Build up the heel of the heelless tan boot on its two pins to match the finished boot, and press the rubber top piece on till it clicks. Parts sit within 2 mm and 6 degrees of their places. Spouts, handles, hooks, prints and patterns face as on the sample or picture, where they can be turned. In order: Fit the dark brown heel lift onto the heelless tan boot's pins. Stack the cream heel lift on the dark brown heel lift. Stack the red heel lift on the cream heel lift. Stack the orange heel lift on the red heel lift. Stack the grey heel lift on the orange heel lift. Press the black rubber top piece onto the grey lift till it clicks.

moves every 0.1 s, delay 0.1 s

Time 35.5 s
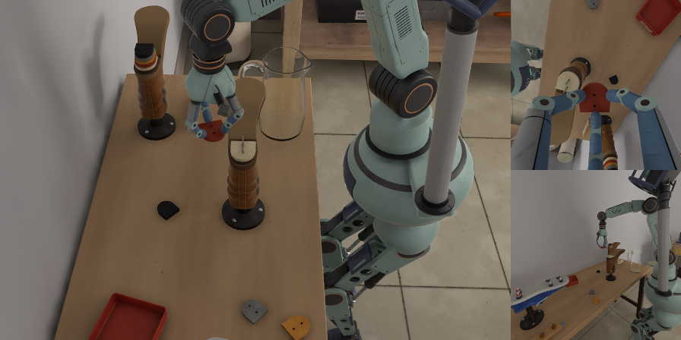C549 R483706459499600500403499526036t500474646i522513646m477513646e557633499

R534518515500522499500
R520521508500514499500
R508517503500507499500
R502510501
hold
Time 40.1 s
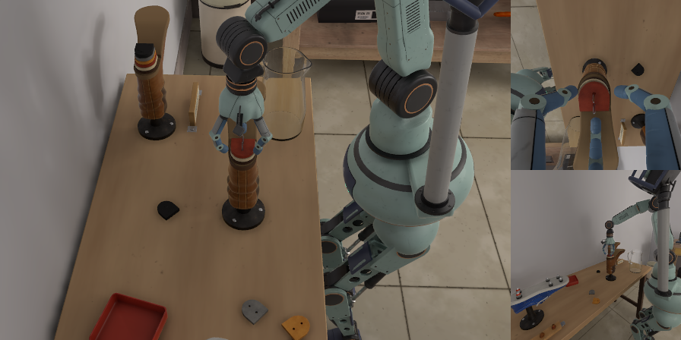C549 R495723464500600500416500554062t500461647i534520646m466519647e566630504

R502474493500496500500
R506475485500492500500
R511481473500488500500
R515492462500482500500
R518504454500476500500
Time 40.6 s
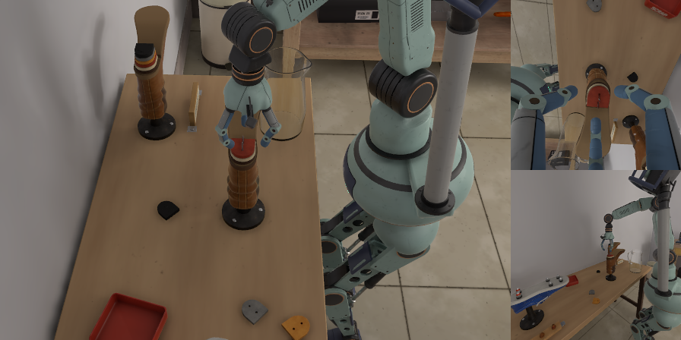C549 R499712455499600500408499540062t500461647i534520646m466520647e569630505

R519516452500471499500
R519525453500467499500
R518530454499464500500
R518534456499461500500
R517536458500459500500
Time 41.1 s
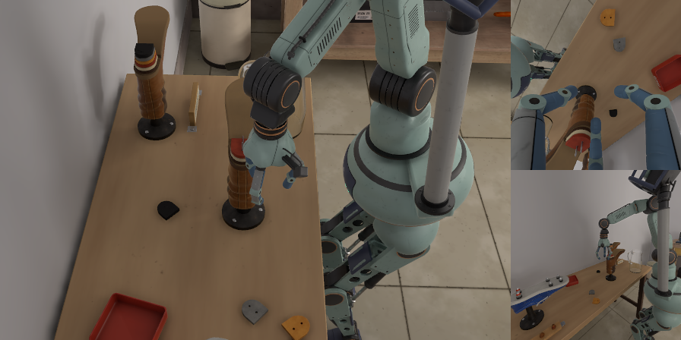C549 R509723429499600501402499480062t500461647i534520646m466520647e563632495

R516538459500459500500
R515539461499460499500
R515541462499460499500
R513543464499461500500
R513546466499462500500
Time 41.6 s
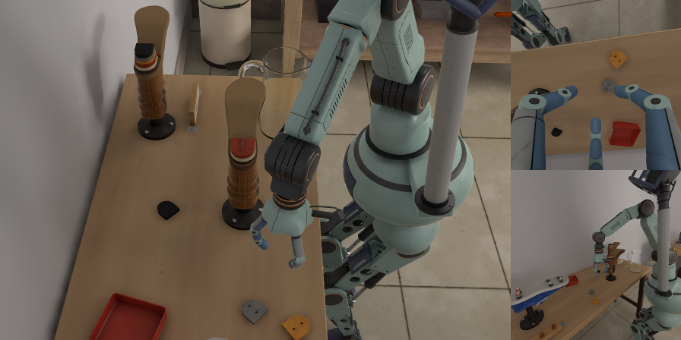C549 R518745407500600501444501417062t500461647i534520646m466520647e555640477

R512547469499466500500
R511548472499470500500
R509547477499475501500
R506543484500482501500
R504535490500488500500
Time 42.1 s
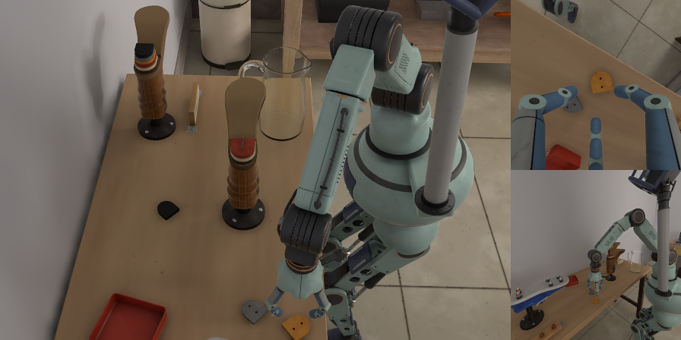C549 R524771392500600501498501400062t500461647i534520646m466520647e551653457

R502525495499493500500
R501514499499497500500
hold
hold
hold
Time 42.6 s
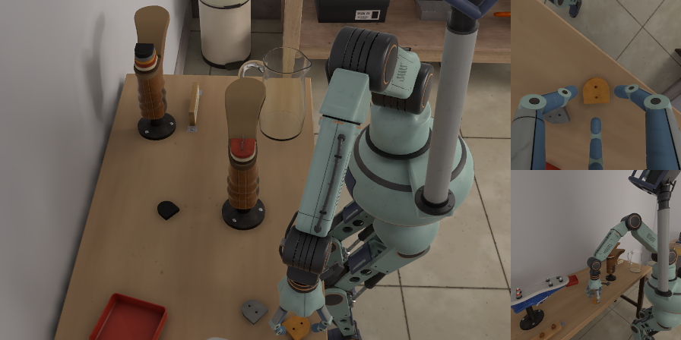C549 R525780390500600500508500400062t500461647i534520646m466520647e549659451

R501504501500498500500
R501508501500496500500
R501511500500497500500
R501511500
R500508500
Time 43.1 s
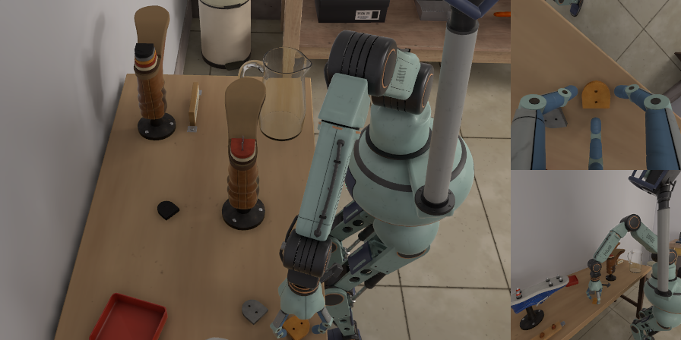C549 R525784391500600500512500401062t500461647i534520646m466520647e548661450

R500506500
hold
R500501500
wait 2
Rt500512500i490494500m510494500
hold
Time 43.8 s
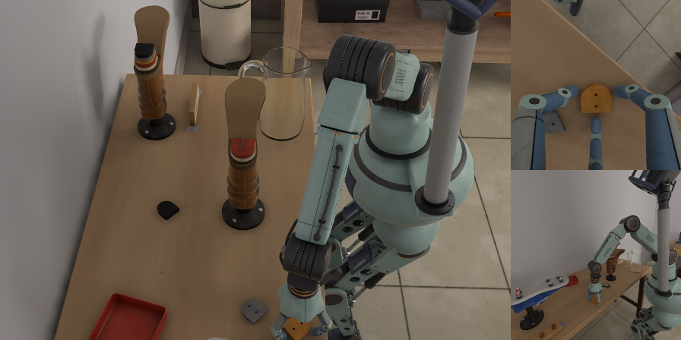C549 R525786391500600500512500401062t500461647i534520646m466520647e548662449

Rt500513500i490494500m511494500
Rt500506500i490495500m510495500
Rt500502499i498499499m502499499
Rt500505497i494497497m506497497
Rt500506497i493496496m507496496
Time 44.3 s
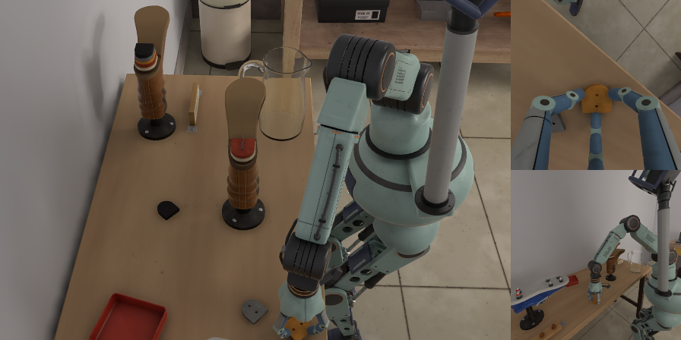C549 R525786391500600500512500401042t500472647i526515647m475514647e548662449

Rt500507498i492495497
Rt500506499m506496498
Rt500504499i493496498m507496498
R500501500
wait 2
R500500501
R500498501t500503499i494497498m506497498
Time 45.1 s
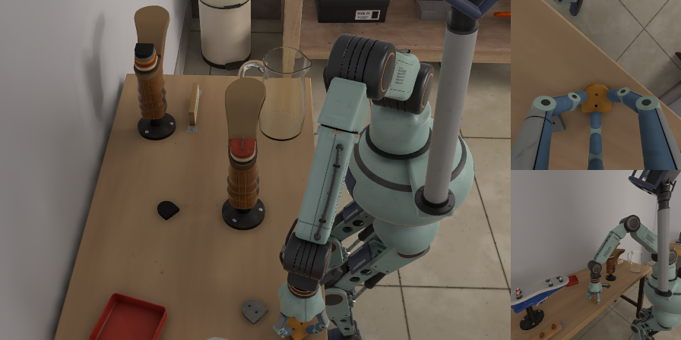C549 R525786391500600500512500401035t500477646i523513646m478512646e548662449

R500492501500501500500t500502499i496498498m504498498
R499484502500503500500t500501500i497498499m503499499
R497471506500508500500
R495459511500514499500
R493451518500521499500
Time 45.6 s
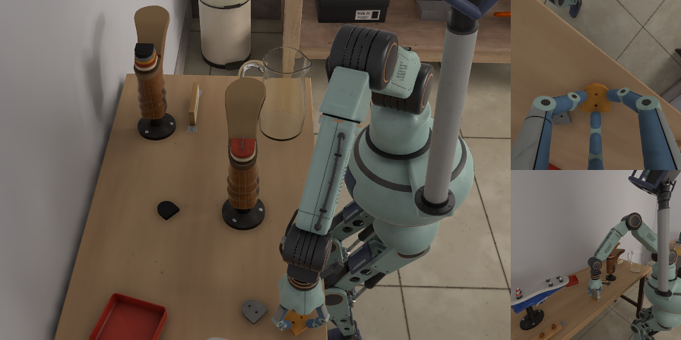C549 R525778392499600500506500400035t500476646i523513646m478512646e549657453

R491446523500528500500
R490447527500533500500t500503499i496498499m503498499
R489448530500536499500t500503499m504498499
R491459525501530499500t500501501i499500502m501499502
R495481514501516500500i499500502m500500502
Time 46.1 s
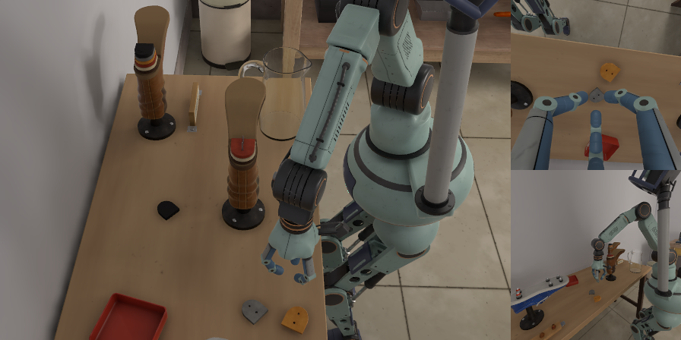C549 R520750405500600499453499412027t500479645i519511645m482511645e554642472

Rt500500501i499500500m501500500
Ri500500501m500500501
R500500499i499500500m499500500
Ri500500501m499500501
R500502499500499500500t500491500i507504500m492504500
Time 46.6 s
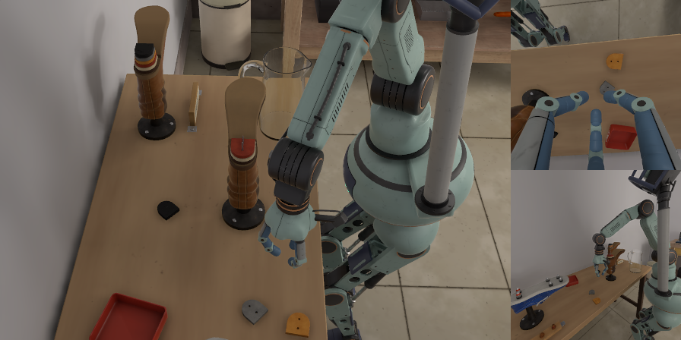C549 R519745408500600500441500419026t500479646i519511647m482511647e555640476

R502507496500495500500t500482500i515509500m485509500
R504513492500490500500
R506518488500481500500m490506500
R507522486500472500500
R507524484500466500500
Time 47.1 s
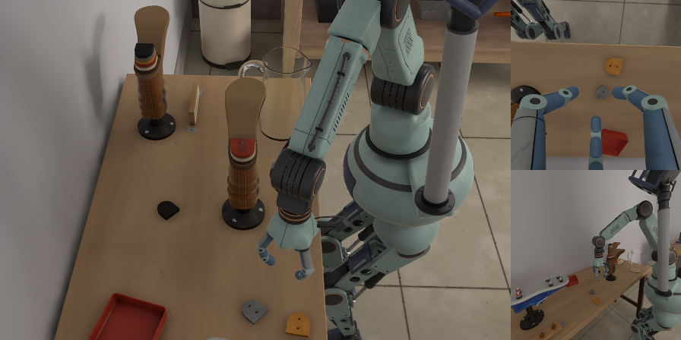C549 R520750405500600500455500411059t500462646i532519647m468519647e554642472

R508525484500461500500i501500500
R507525484500459500500
R506525486500459501500
R506527487500459501500
R505528489500461500500
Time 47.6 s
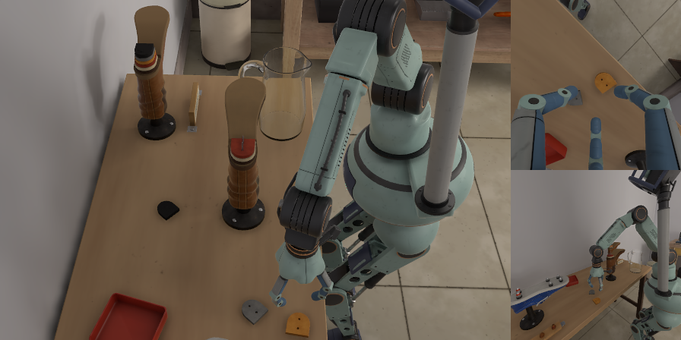C549 R524764397500600500526500404062t500461646i534520647m466520647e552649461

R504528491499465500500
R503527494499472500500
R502522497500483500500
R500515499500491500500
R500507500
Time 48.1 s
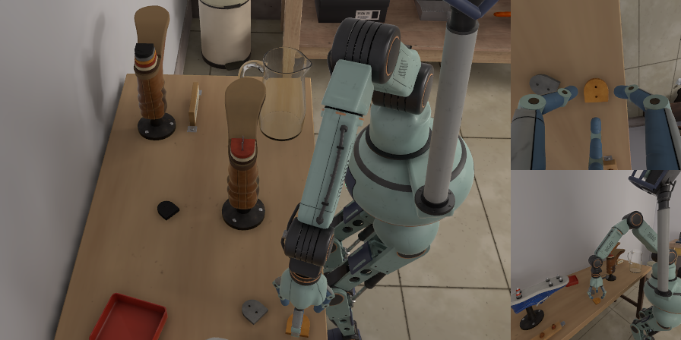C549 R526778393500600500575500433062t500461646i534520647m466520647e549657453

hold
hold
hold
R500504499
R500508498
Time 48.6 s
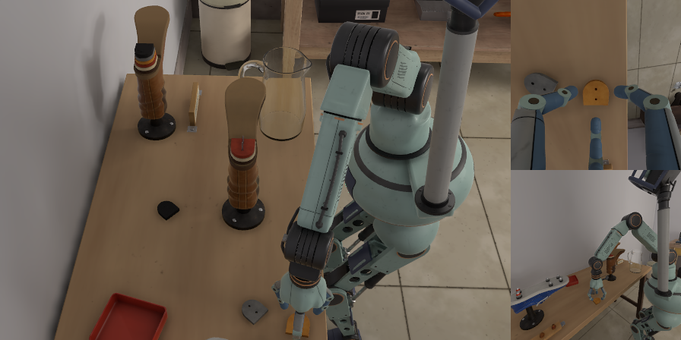C549 R526780392500600500577500436062t500461646i534520647m466520647e549658452

R500511499
R500511500
R500509500
R500506499
R500504500
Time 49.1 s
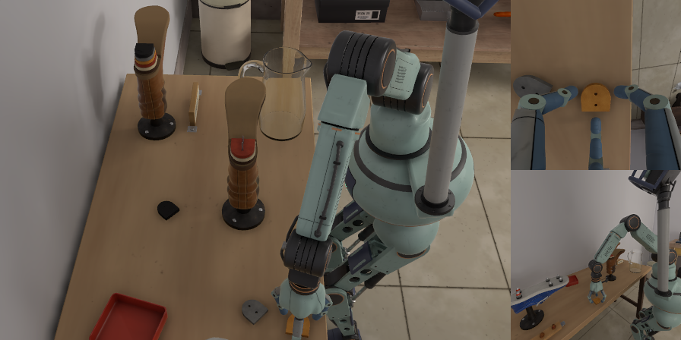C549 R526785392500600500577500436062t500461646i534520647m466520647e548661450

hold
R500500500
hold
Rt500505500i495497500m506497500
Rt500511500i490494500m511494500
Rt500511500i490494500m511494500
R500499500t500511500i490494500m511493500
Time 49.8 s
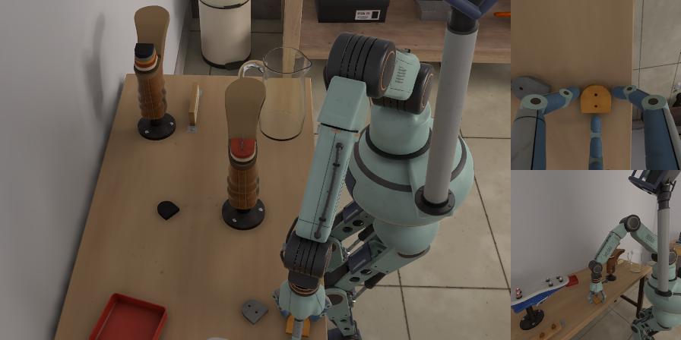C549 R526786392500600500577500436053t500466646i530517647m470517647e548661449

Rt500501500i498499499m502498499
Rt500503498i494497497m506497497
Ri494497497m506497496
Rt500507498i492495497m508495497
Ri493496498m507496498
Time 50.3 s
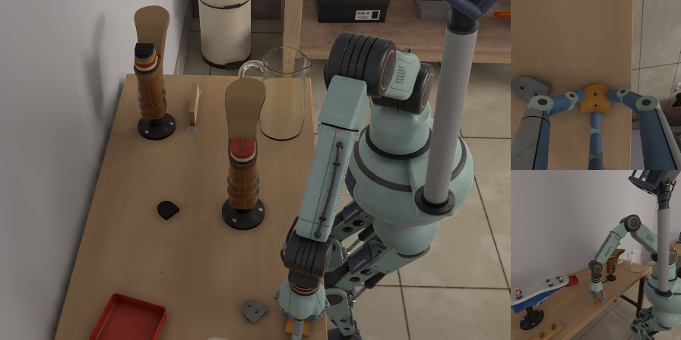C549 R526786392500600500577500436035t500474645i522513645m479512645e548661450

Rt500505499i493496498
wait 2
R500500500i494496498
R500498500t500504499m506497498
R500493501500501500500m505497498
R500485501500503500500i495497498
R499474503500508500500
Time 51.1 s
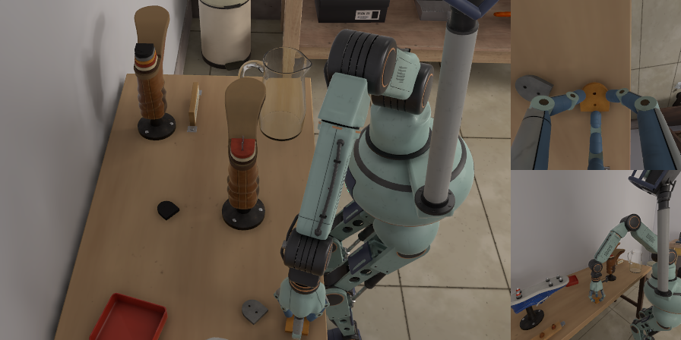C549 R526783392500600500576500435034t500474646i522513646m479512646e548660450

R497464506500514500500
R496454511500522500500
R494449515500529500500t500503499
R493447518500535500500
R492448520500539499500
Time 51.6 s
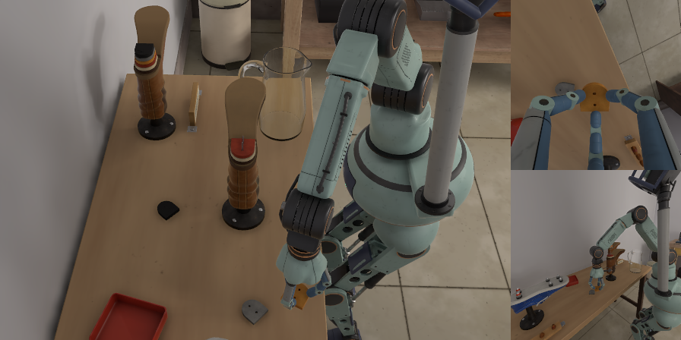C549 R524760398500600499544500410034t500474646i522513646m479512646e552649462

R491451521500540499500
R490454523501542499500
R490458525501542500500
R489461524500541500500
R493475517500527500500
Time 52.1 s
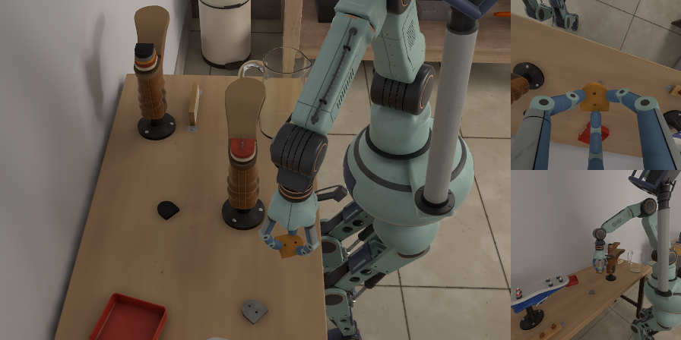C549 R519734410499600500468499405034t500474646i522513646m479512646e558638479

R497492506501510499500
hold
hold
hold
hold
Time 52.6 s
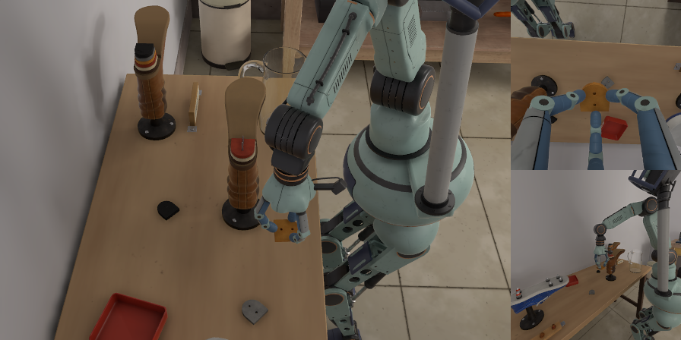C549 R517730413500600500453500412034t500474646i522513646m479512646e559636483

R495496503500500501500
R488491507500501501500
R481484514500506500500
R476478521500514500500
R475473529500526500500
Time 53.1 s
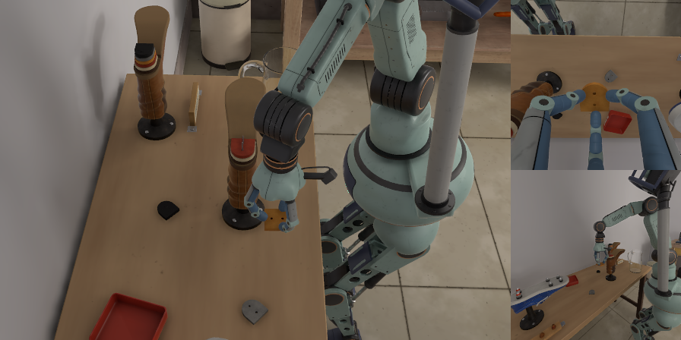C549 R511725417500600500447500415034t500474646i522513646m479512646e559635485

R475470535500537500500
R479472537500542500500
R483476537500543500500
R486480538500543500500
R489483541500544500500
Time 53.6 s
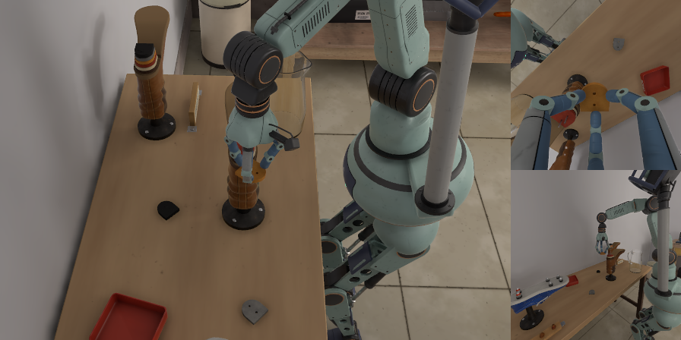C549 R499710437500600499404500473034t500474646i522513646m479512646e561632495

R492489545500543500500
R493496548501542500500
R495506543501535500500
R497515535501526500500
R499518522501516500500
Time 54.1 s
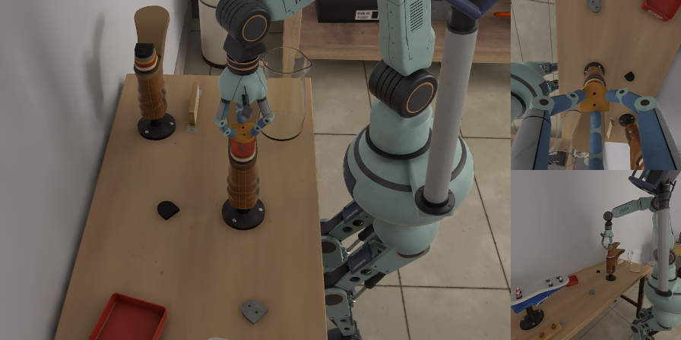C549 R496709461500600499411500545034t500474646i522513646m479512646e569630505

R499516510500508500500
R499509503
hold
hold
Rt500504499i494497498
R500502499t500505498m506497497
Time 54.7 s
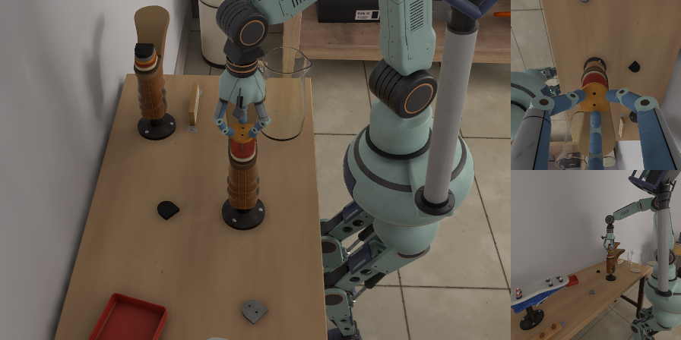C549 R495714465500600500416500555034t500474646i522513646m479512646e569629506

R500504498i493496497
R500505499500501500500
R500505500
R500505500
R500505500
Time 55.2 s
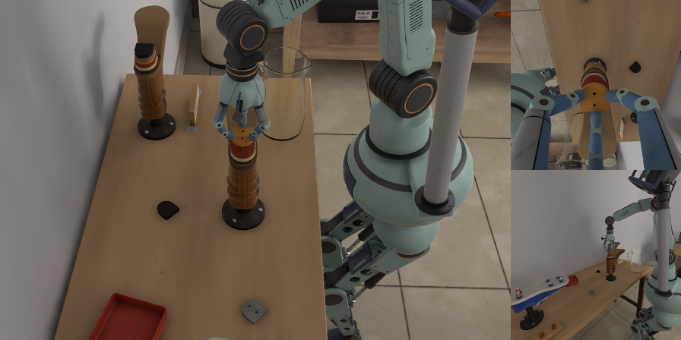C549 R495716465500600500417500555034t500474646i522513646m479512646e569629506

R500505500
R500505500
R500505500
R500506500
R500505500
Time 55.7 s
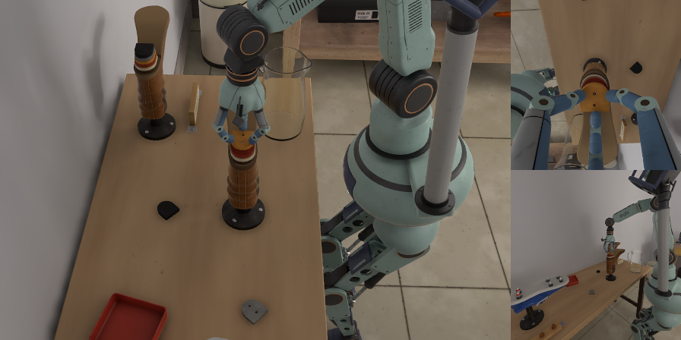C549 R495719465500600500417500555034t500474646i522513646m479512646e568630505

R500505500
R500505500
R500506500
R500505500
R500504500
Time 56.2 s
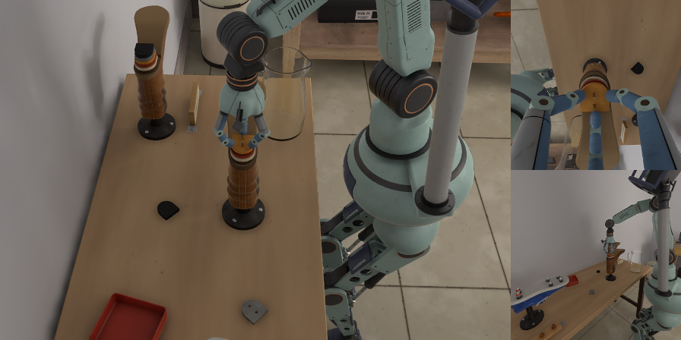C549 R495722465500600500417500555035t500474646i522513646m479512646e567630505

R500503500
R500503500
R500500500
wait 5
Ri494496498m506496498
Rt500500499i498499499m501499500
Rt500493501i506503500m493504501
Rt500489501i511506501m488507501
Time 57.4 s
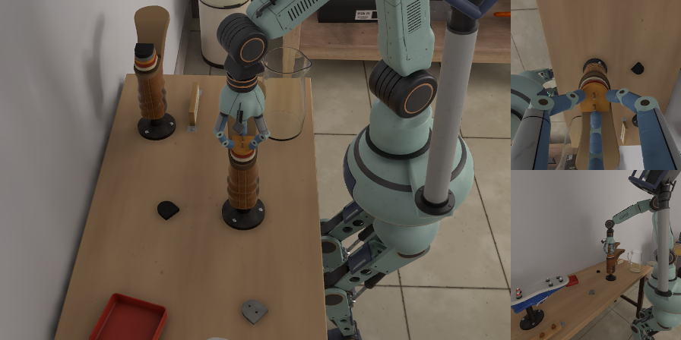C549 R495723465500600500417500555035t500474645i522513646m479512646e567630505

Rt500489501i511506501m488507501
hold
R500499500m497502500
hold
R500498500
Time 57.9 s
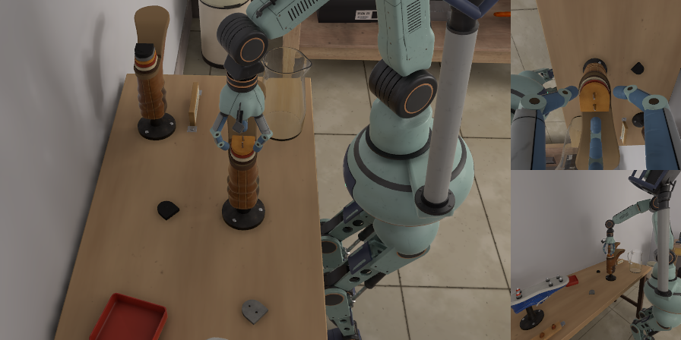C549 R495723465500600500417500555060t500462646i533519647m467519647e567630505

R500493500
R500486498501500500500
R500479490
R500476479
R502482467500501500500
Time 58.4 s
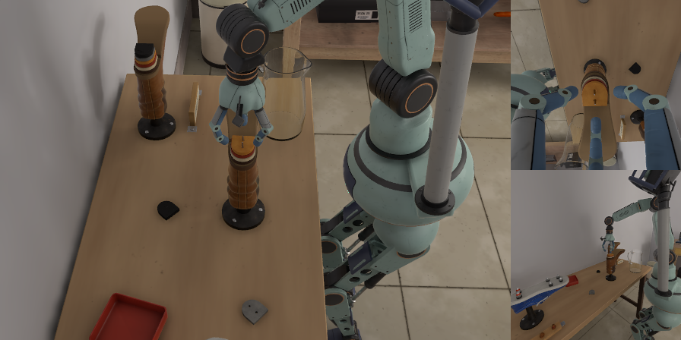C549 R495715462499600501417499555060t500462646i533519647m467519647e568630505

R504492457500502500500
R505506450499503499500
R506518448499503499500
R507528450499503500500
R507535453499504500500
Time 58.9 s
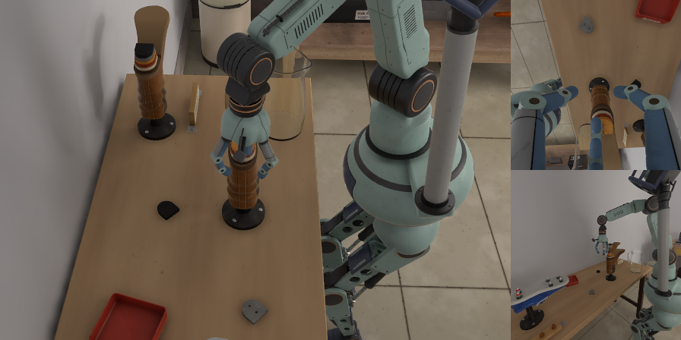C549 R498717437500600501419499559060t500462646i533519647m467519647e561633496

R506540459499504500500
R504543462499504500500
R503546464499504500500
R502548468499503500500
R502552471499503500500
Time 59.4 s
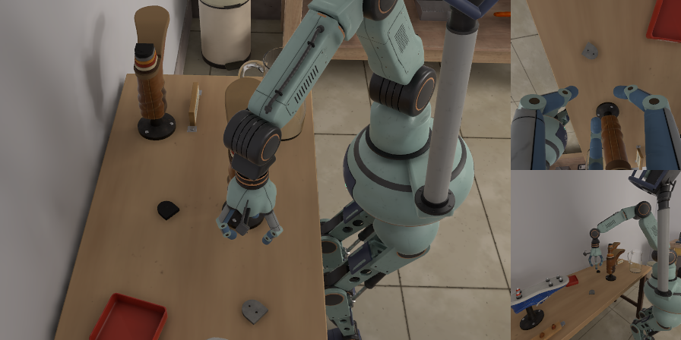C549 R501740415500600501424500565060t500462646i533519647m467519647e551641479

R501553474499504500500
R500553478499503501500
R500554482499502501500
R500548487499502500500
R500541492500502500500
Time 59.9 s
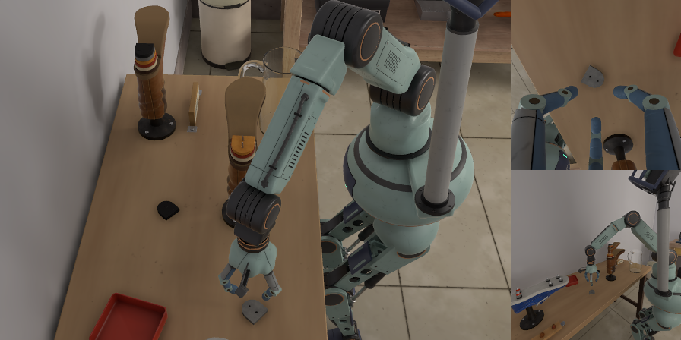C549 R502769402500600501427500569060t500462646i533519647m467519647e542654463

R500530496
R500519498
R500508500
hold
hold
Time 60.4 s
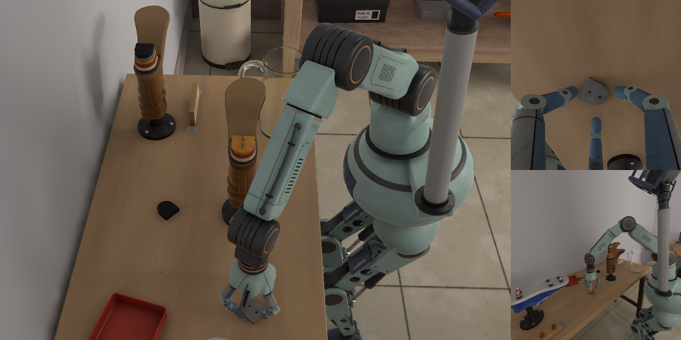C549 R502780400500600501428499570060t500462646i533519647m467519647e538662456

hold
R501504501
R502508501
R502511501
R501511500
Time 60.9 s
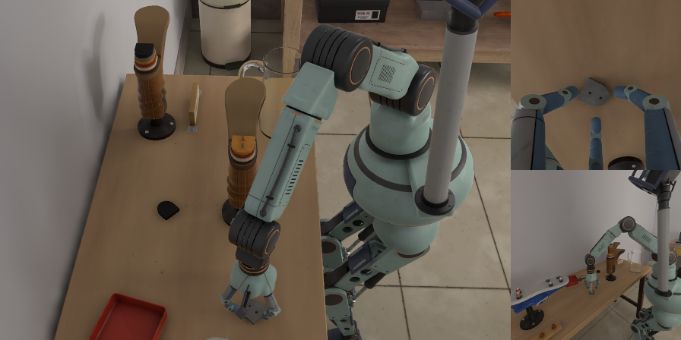C549 R502783401500600501428499570060t500462646i533519647m467519647e538662456

R500509500
R500506500
hold
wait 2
Rt500511500i490494500m510494500
hold
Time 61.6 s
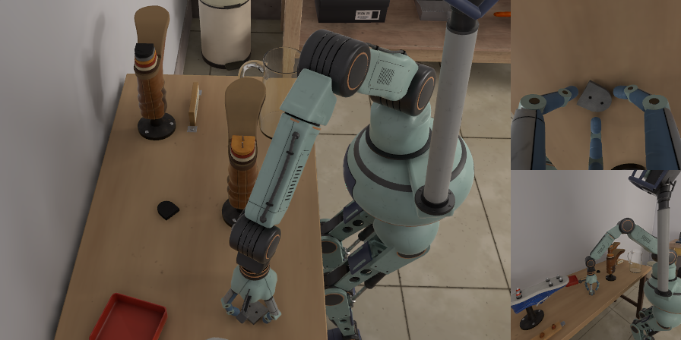C549 R502786401500600501428499570060t500462646i533519647m467519647e537664455

Rt500512500i489494500m510494500
Rt500506500i495497500m505497500
Rt500503499i496497498m504498498
Rt500504498i494496497m505497497
hold
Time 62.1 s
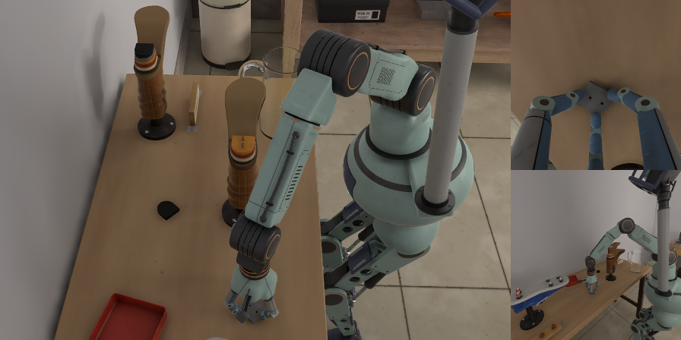C549 R502786401500600501428499570039t500473647i524514647m477514647e537664455

Rt500506498i492495497m507496498
hold
Rt500504499
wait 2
R500500500
R500498500499499500500i493497498m506497498
R500493500499498500500t500502500i494498499m505498499
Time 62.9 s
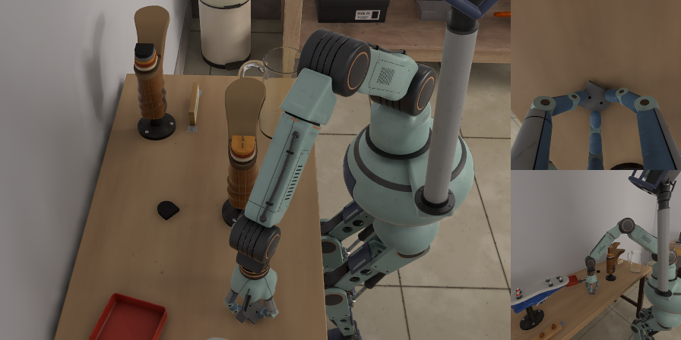C549 R502786401500600501428500570033t500476645i522512646m479512646e537664455

R500485502499497500500t500501500i496498499m504499499
R500474504500493500500
R499463507500487500500m503499499
R498453511500479500500
R498448515500473500500
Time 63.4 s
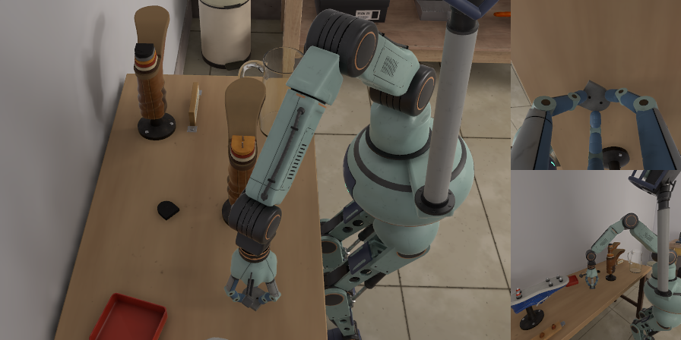C549 R502772403500600499418500557033t500476646i522512646m479512646e540657460

R497445519501467500500t500502499i495498498m504498498
R497446521501463500500t500503499m505498498
R496448524501460500500i494498498
R496449527501457500500
R496452529501457500500
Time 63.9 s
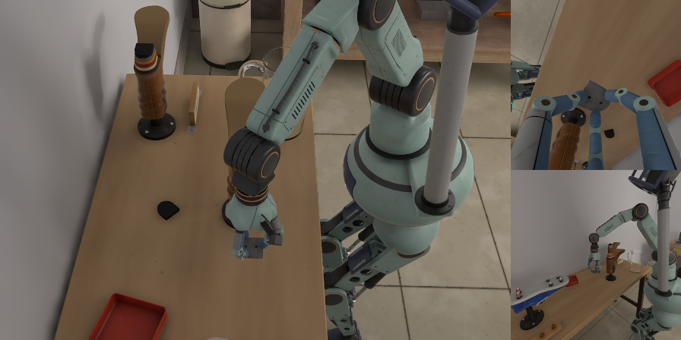C549 R500742415500600499400500492033t500476646i522512646m479512646e548643476

R496454532501457500500
R495456536501457500500
R495458539501457501500
R495463543501459501500
R496469547501461500500
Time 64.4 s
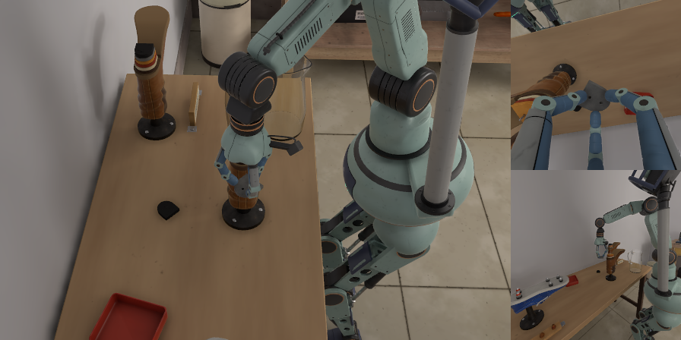C549 R498718434499600499438499422033t500476646i522512646m479512646e558634492

R496477550501466500500
R496485552501471500500
R497498546501477500500
R498509536501484500500
R499515521501491500500
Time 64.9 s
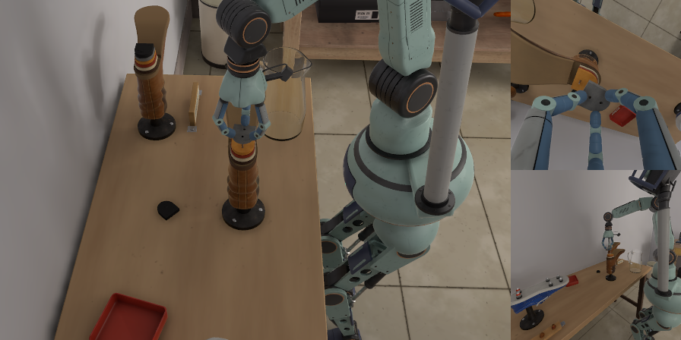C549 R496710460500600498488498401033t500476646i522512646m479512646e568630505

R499515510501495500500
R499509503t500502499i495498498m504498498
Rt500501500i496499499m503499499
R500500500
hold
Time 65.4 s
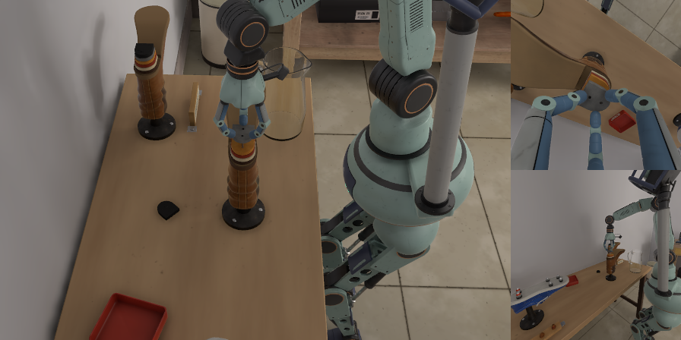C549 R496715464500600499495499400033t500476646i522512646m478512646e569629506

Rt500502499i496498498m504498498
R500502499500499500500i495498498m505498498
R500504499
R500505499
R500505500
R500505500
